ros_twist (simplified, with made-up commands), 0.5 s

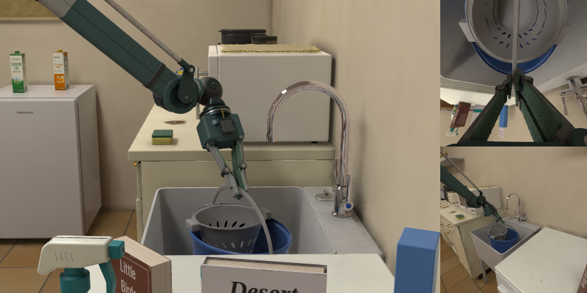R 1027 211 45, 21 -61 -77, 94 33 0, 6. Camera 837 -1283 518, 9 97 -23, 100 -10 0

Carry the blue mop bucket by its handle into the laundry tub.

twist: {linear: {x: -0.004, y: 0.010, z: 0.026}, angular: {x: 0.00, y: 0.00, z: 0.00}}
gripper: {position: 0.046}
